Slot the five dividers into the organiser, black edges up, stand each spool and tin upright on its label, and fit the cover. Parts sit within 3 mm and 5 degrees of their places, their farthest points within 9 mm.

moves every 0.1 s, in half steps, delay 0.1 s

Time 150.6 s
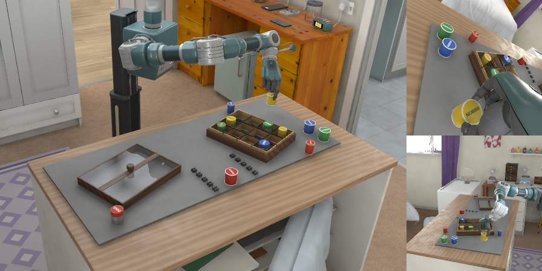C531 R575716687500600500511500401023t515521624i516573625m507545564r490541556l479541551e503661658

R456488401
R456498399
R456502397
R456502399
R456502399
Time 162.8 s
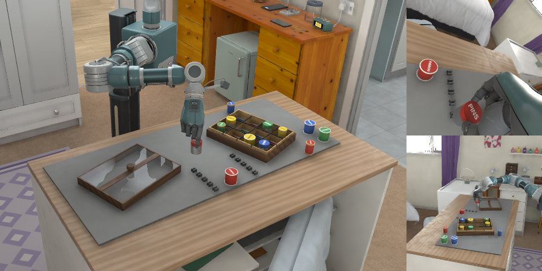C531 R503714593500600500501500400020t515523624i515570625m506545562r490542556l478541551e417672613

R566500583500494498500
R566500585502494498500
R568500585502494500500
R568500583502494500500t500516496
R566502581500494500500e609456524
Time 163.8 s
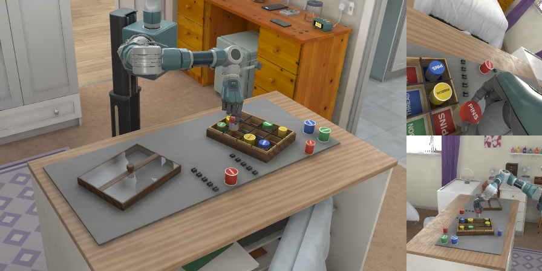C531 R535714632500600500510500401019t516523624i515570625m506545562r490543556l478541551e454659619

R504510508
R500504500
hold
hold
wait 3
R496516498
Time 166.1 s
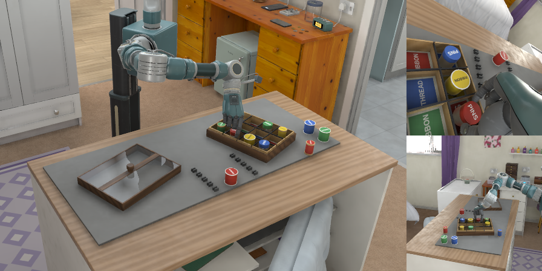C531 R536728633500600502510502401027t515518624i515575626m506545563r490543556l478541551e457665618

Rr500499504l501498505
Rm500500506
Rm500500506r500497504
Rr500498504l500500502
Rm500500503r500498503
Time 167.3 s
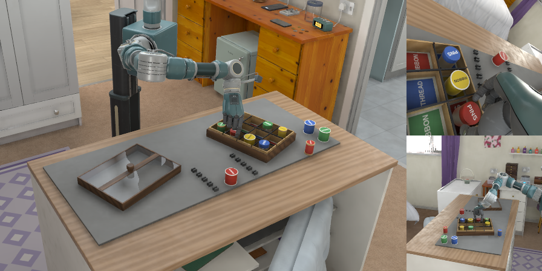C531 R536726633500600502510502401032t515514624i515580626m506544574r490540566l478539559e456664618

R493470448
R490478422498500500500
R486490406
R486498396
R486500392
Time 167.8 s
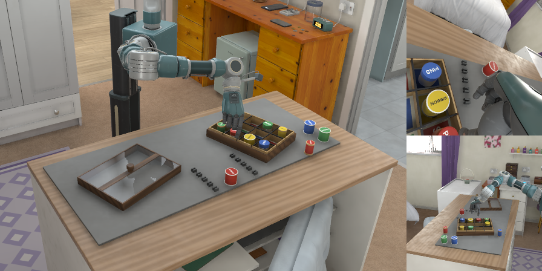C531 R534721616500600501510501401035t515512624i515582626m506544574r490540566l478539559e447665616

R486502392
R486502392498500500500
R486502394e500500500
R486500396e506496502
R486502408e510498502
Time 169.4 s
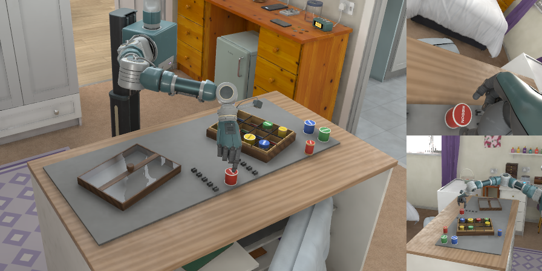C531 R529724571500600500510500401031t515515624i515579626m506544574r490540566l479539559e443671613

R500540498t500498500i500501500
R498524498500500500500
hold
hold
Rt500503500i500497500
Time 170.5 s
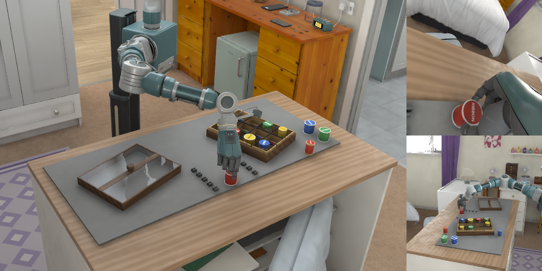C531 R529731570500600500510500401025t515519625i515574626m506544574r490540566l479539559e443673613

Rt501514497i502486497m500500497r500500497l500500497
Rt501516497i502484497
Rt501516497i501484497m500500497r500500497l501500497
Ri501484496m500500497r500500497
Rm500500497l501501498
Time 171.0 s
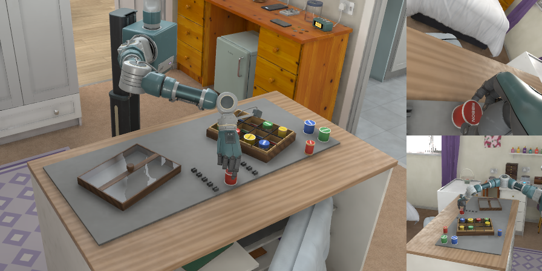C531 R529731570500600500510500401023t515520624i515572625m506544570r490540562l479539555e443673613

Rm500500497r500500497l500500498
hold
Rt501517497m500500497r500501497l500500498
hold
R498504500m500500497r499501498
Rm500501498r499501498l500501499
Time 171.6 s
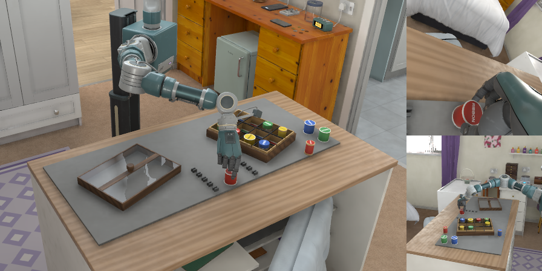C531 R529731570500600500510500401023t515520624i515572625m506544565r491541558l479540552e443673613

hold
R498502498
Rr500502499l500501499
R498494498
R498476498
R502456504
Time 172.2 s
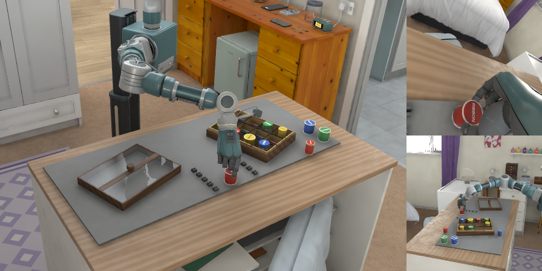C531 R529727571500600500510500401024t515520624i515572625m506545563r490543556l478541551e443672613

R508440512
R523440532
R541448553
R556466573e563464523
R562482583e573464528
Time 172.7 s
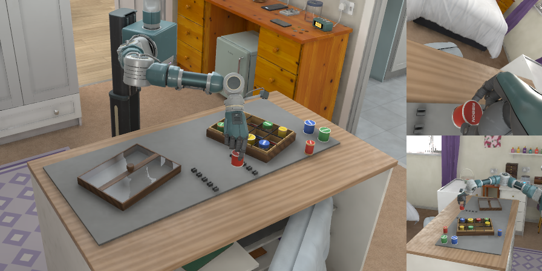C531 R537715581500600500511500401024t515520624i515572625m506545563r490543556l478541551e449666616

R562496587
R562502587
R564502587
R564502587
R564502587
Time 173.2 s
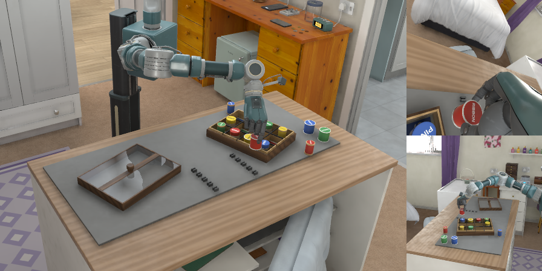C531 R555714605500600500511500401024t515520624i515572625m506545563r490543556l478541551e466662623

R562502583
R556502577
R548502567
R535506549
R523512532
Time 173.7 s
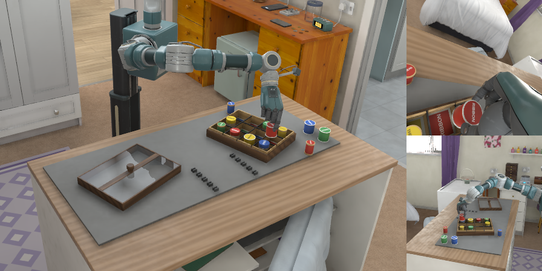C531 R570715625500600500510500401024t515520624i515572625m506545563r490543556l478541551e481662632

R510512516
hold
hold
R496502498
hold
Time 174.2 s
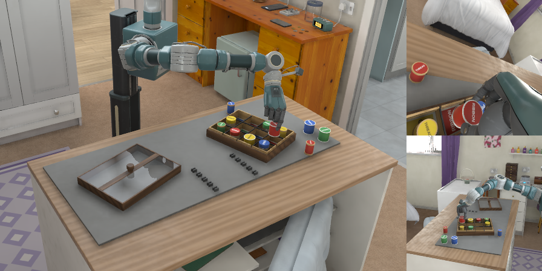C531 R571716626500600500510500401024t515520624i515572625m506545563r490543556l478541551e483662634

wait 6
R496500498
hold
hold
hold
R496514498
R496530498
R496542498
R496544498
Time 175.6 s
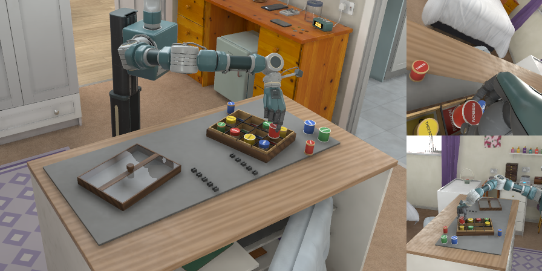C531 R571720626500600500510500401024t515520624i515572625m506545563r490543556l478541551e484665633

R496540498
R496532498
R496524498t500516497
R496518498t500512498i502488498
Rt500504499i501496499
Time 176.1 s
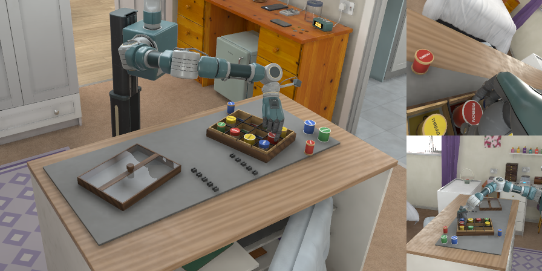C531 R571729626500600500510500401024t515520624i515572625m506545563r490543556l478541551e484668633

Rt501500500i500501500
Rt501499500
Rt500498500i499501500
Rt500498500i500502500
Rt500497500i500503500
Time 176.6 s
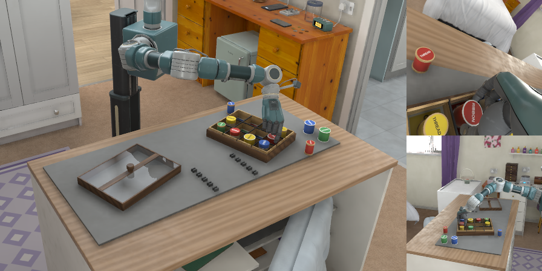C531 R571729626500600500510500401027t515517624i514574625m506545563r490543556l478541551e484668632

Rt500498500i500503500m500500502r500499501l500499501
Rt500499500i500502500m500499505r500499502
Rm500500506r500498506l500499504
Rm500500506r500499504
Rm500500505r500499506l501499506
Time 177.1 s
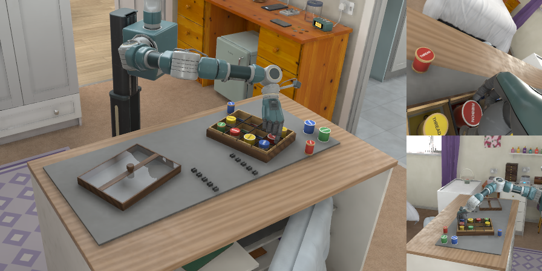C531 R571729626500600500510500401031t515515624i515578625m506544569r490541560l478540553e484668632

Rt500501500m500499504r500499505
Rr500498503l501499504
Rr500500502
Rm500500501r500500501
hold
hold
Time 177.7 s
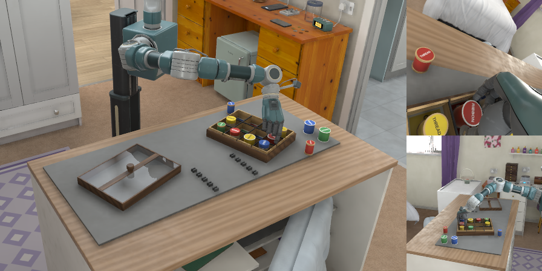C531 R571729626500600500510500401030t515516624i515578625m506543574r490540566l479539560e484668632

R496492498
R496482498t500497500i500503500
R498472498t500496500i500504500
R498466498
R498464498
R496468498
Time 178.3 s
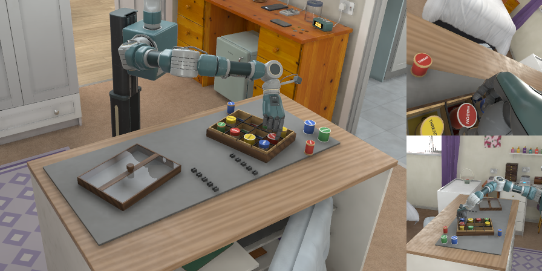C531 R571722626500600500510500401035t515512624i515581625m506544574r490540566l479539560e484665633

R496480500
hold
hold
hold
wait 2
B503507494
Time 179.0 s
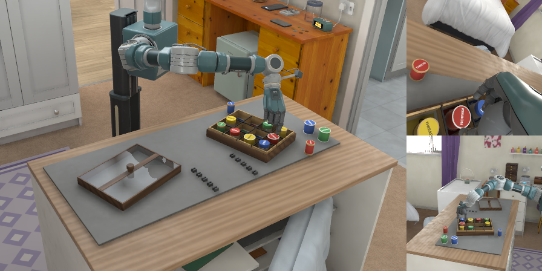C531 R571719626500600500511500401035t515512624i515582625m506544574r490540566l479539560e483664633

B510518484
B517532473
B524543464
B528550458
B530553455
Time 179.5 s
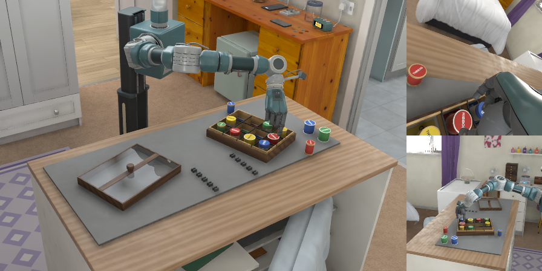C531 R574719624500600500502500400035t515512624i515582625m506544574r490540566l479539560e489664640

R492498498 B530552455
B528548457
B523541464
B516531474
B509518484
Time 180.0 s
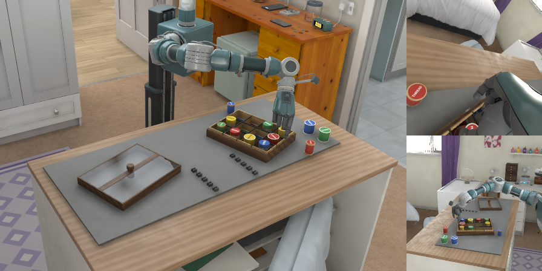C531 R579718620500600500487500401035t515512624i515582625m506544574r490540566l479539560e497662648

hold
hold
hold
hold
hold
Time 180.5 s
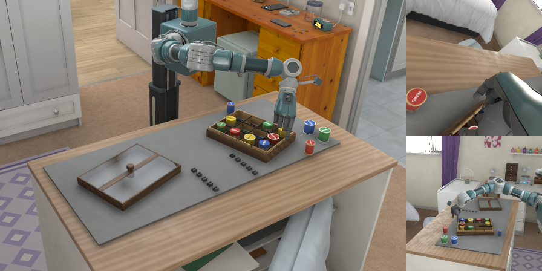C531 R580719618500600500485500401035t515512624i515582625m506544574r490540566l479539560e500663650

hold
hold
hold
hold
R512498520500498500500
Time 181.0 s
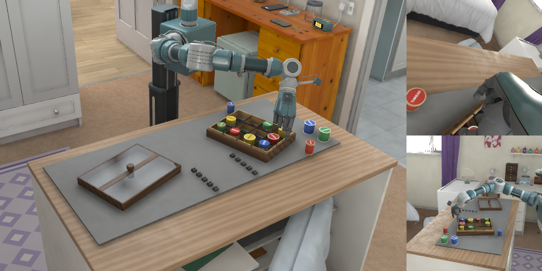C531 R580719618500600500485500401035t515512624i515582625m506544574r490540566l479539560e501663650

R527500537500494500500
R539502555500490500500
R547502563500488500500
R556502575498486500500
R562502583498484500500
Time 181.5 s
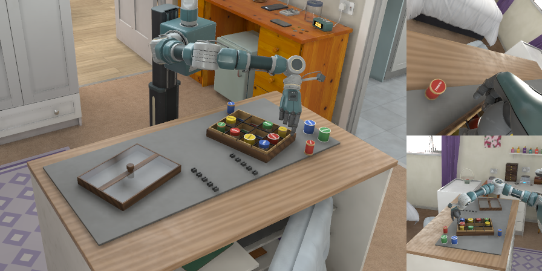C531 R591720632500600500494500400035t515512624i515582625m506544574r490540566l479539560e509663655

R564502589500484500500
R564502585500486498500
R556502577500486498500
R547504565500488500500
R537506551500490500500
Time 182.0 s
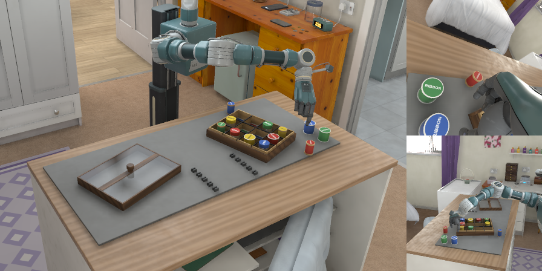C531 R606721651500600500506500400035t515512624i515582625m506544574r490540566l479539560e522665666

R527506539500492500500
R514502522
hold
hold
hold
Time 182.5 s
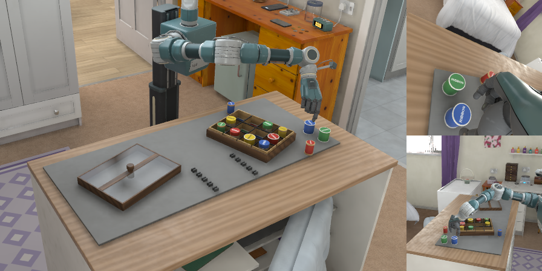C531 R611722657500600500511500401035t515512624i515582625m506544574r490540566l479539560e525666669

hold
hold
R500498506
R502498506
hold
hold
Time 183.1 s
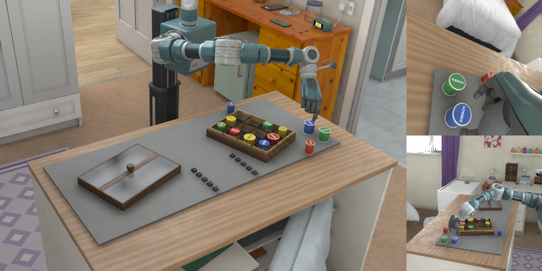C531 R611722657500600500510500401035t515512624i515582625m506544574r490540566l479539560e526666669

hold
R500518502500500498500t500502500i500499500
R500538500t500507500i501494500m500500499r500500499l500500499
R500544500t500501500i500498500m499500500r500500501l500501500
R500536500m500500501
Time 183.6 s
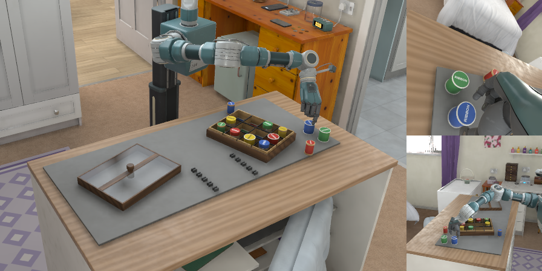C531 R611728657500600500510500401030t515516624i515578625m506544574r490540566l479539559e526669668

R498520502i500502500m500500501r500500501l500500501
R498508504t500499500
hold
Rt500503500i500497500
Rt500505500i500495500
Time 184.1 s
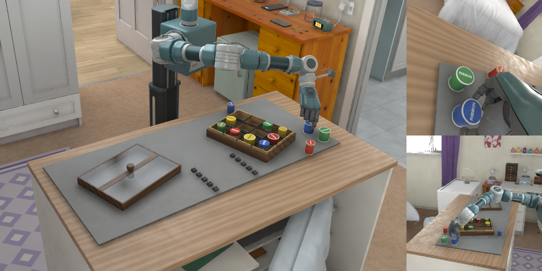C531 R611731657501600500510500401030t515515624i515578625m506544575r490540567l478539560e526670668

Rt500505500i500495500
Rt500505500i500495500
Rt500504500i500495500
Rt500500499i500499500
Rt501506499i501494499m500500499r500500499l501500499
Rt501512498i501488498m500500497r500500497l501500497
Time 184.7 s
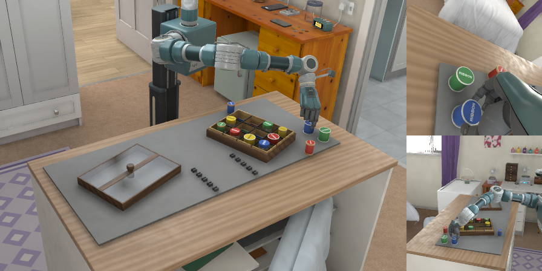C531 R611731657501600500510500401025t515519624i515574626m506543575r490540567l478539560e526670668

Rt501516497i501485496
Rm500500497r500500497l501500497
Rt501516497i502484497m500500497r500500497l501500497
Rm500500497r500500497
Rm500500497r500500497l500500498
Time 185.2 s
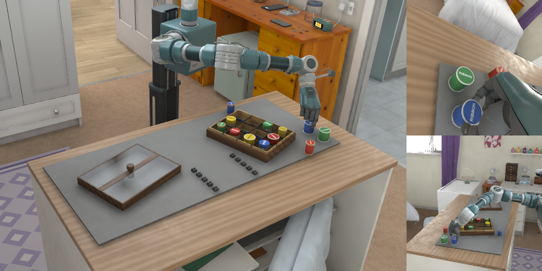C531 R611731657501600500510500401023t515520624i515572625m506544570r490540562l480539555e526670668

R498496502
R498480502m500500497r500501497l500500498
R500462502
R498442502m500500497l500501498
R490432506r499501498
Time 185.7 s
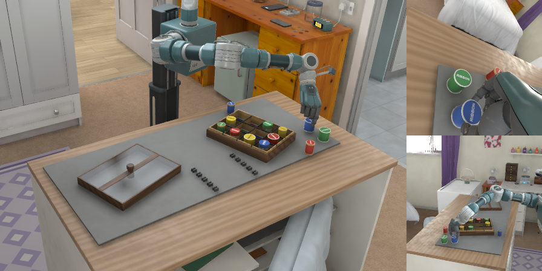C531 R611725657501600500510500401023t515520624i515572625m506544566r491540558l479539553e526667669

R456440511
R420460516m500501498r499501499l500501499
R396478516
R388490518
R388498522r500502499l500501500
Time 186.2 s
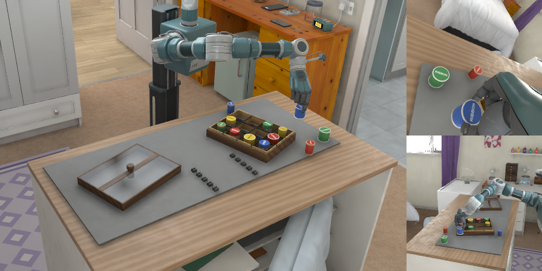C531 R594714660501600500511499401023t515520624i515572625m506545562r490541556l478541551e510657658

R388500522
R388502522
R388502522
R390500522
R394500520500502504500
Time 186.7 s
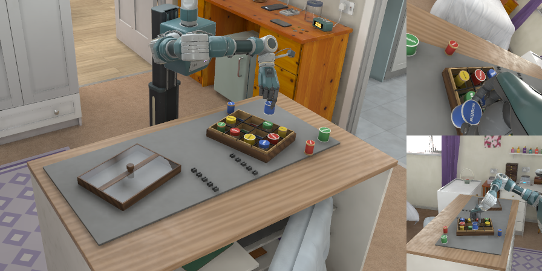C531 R565714665502600499511499401023t515520624i515572625m506545562r490543556l478542551e489654648

R406502520e436492483
R424502518e444482493
R446508513e460478501
R468512509e476486501
R484510504
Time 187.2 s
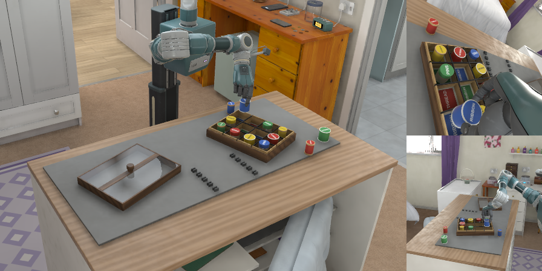C531 R545715668500600499510499401023t515520624i515572625m506545562r490543556l478542551e477650647

hold
hold
hold
hold
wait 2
R500514504
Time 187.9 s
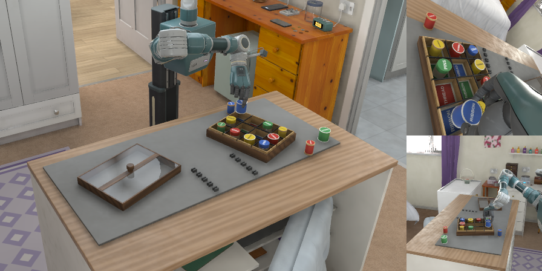C531 R544716668500600500510500400023t515520624i515572625m506545562r490543556l478542551e476650646

R500528504
R500538504
R498538504
R498536504
R500530504
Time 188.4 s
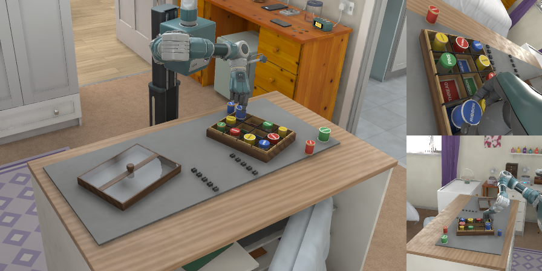C531 R544724669500600500510500400023t515520624i515572625m506545562r490543556l478542551e479655645

R500522504
R500516504t500512498i501488498
Rt500504499i500496499
Rt500499500i500501500
R500498502t500499500
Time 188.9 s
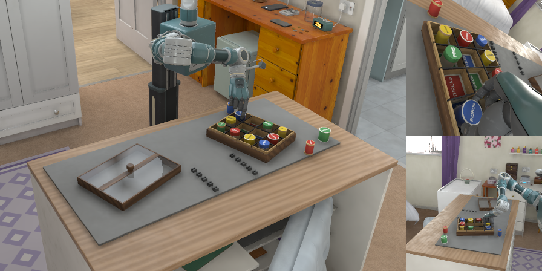C531 R544729669500600500510500400024t515519624i515573625m506545562r490543556l478542551e480657645

Rt500498500i500502500
Rt500498500i500502500
Rt500497500i500503500
Rt500498500m500499503r500498502l500499502
Rm500499506r500499504l501498503
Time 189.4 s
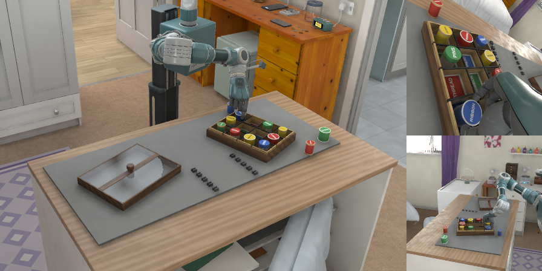C531 R544729669500600500510500400029t515516624i515577626m506545562r490543556l478542551e480657645

Rm500500507r500497504l501498506
Rm500500506r500499506l500499504
Rm500500505r500500504l500500502
Rm500500504r500500504l500500502
hold
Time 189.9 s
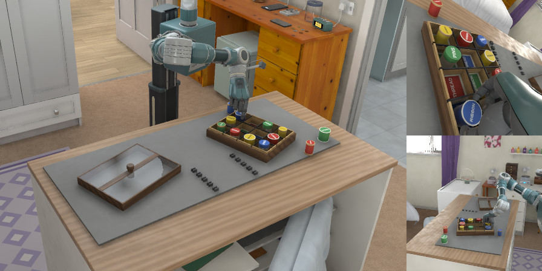C531 R544729669500600500510500400030t515515624i515577626m506544572r490541563l478540557e480657645

Rr500500502
Rl501500501
Rr500500501l501500501
R500496504i500499500
R500486504t501505500i501495500
R498474506t500502500i500499500
R492466516498506500500
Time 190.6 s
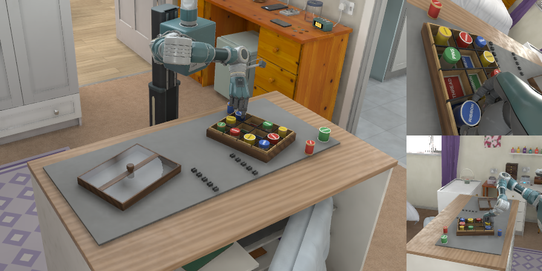C531 R544726669500600499510499400026t515518624i515575626m506544574r490540566l479539559e480655645

R487466532500514500500t500499500e510470516
R481474554500518500500e529452531
R476486571500522500500e539436543
R472496571500522500500e541440547
R473500563500520500500e539462539
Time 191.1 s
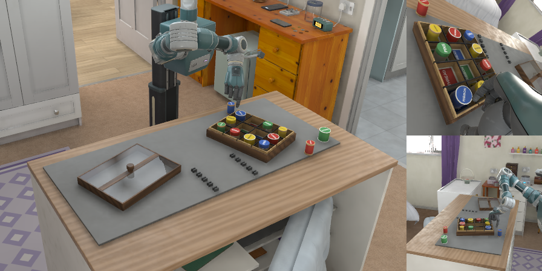C531 R538721682500600499494499400028t515517624i515576626m506544574r490540566l479539559e487642654

R479504550500516502500
R485506538500512502500
R492504522
hold
hold
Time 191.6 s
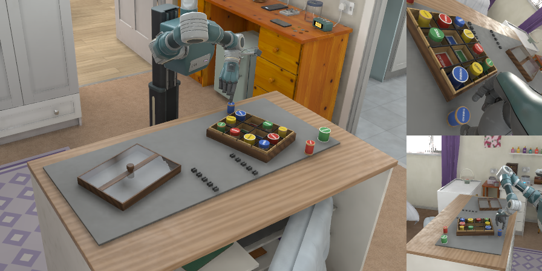C531 R535722690500600499485499401028t515517624i515576626m506544574r490540566l479539559e494640658

hold
R500520504502500498500t500503500i500497500
R502538504504502498500t501508499i501492499m500500499r500500498l500500499
R502544502t500503500i500497500m500500501r500500499l500500501
R502536502500500500500t500499500i500502500m500500501r500500501
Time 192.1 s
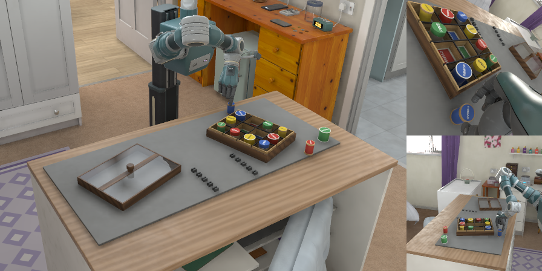C531 R535728690500600501484501401020t515522624i516571625m506544574r490540565l479539559e496644657

R498520504r500500501
R498506504
hold
Rt500502500i500497500
Rt500505500i500495500
hold
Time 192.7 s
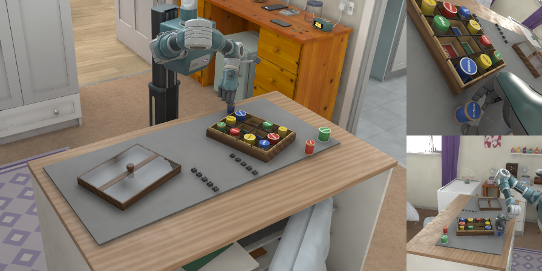C531 R535731690500600501484501401023t515521624i515573625m506544574r490540566l479539560e498645657

Rt500504500i500495500
Rt500503500i500495500
Rt500501500i500498500
Rt500507499i500493498m500500498r500500498l500500498
Rt501513497i501487496m500500497r500500497
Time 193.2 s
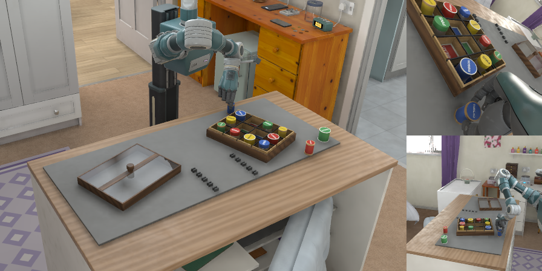C531 R535731690500600501484501401017t515524624i515569626m506544574r490540566l478539560e498645657

Rt501515496i502486496m500500497r500500497l501500497
Rt501517496i502485496m500500497r500500497
Rt501516496m500500497r500500497l501501498
Rm500500497r500500497l501501498
Rm500500497r500500497l500500498
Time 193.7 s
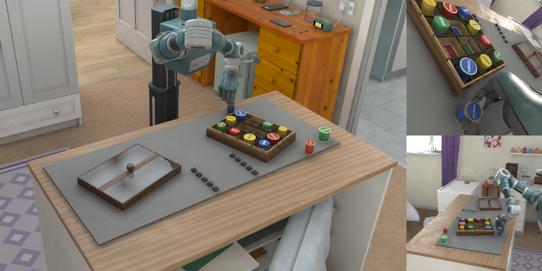C531 R535731690500600501484501401015t515525624i515568625m506544569r490540561l479540556e498645657

R500496504m500500497l500500498
R500482504m500500497r500501497l500500498
R500462502
R500442500m500500497l500501498e466468505
R504430494e458464505
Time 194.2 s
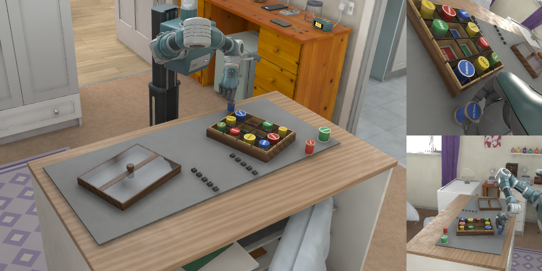C531 R535726690500600501484501401015t515525624i515568625m506544565r490541557l479540553e494641657

R517440464m500501498r499501499
R534460427
R544480403
R546492397r500502499l500501499
R544498399e478522480
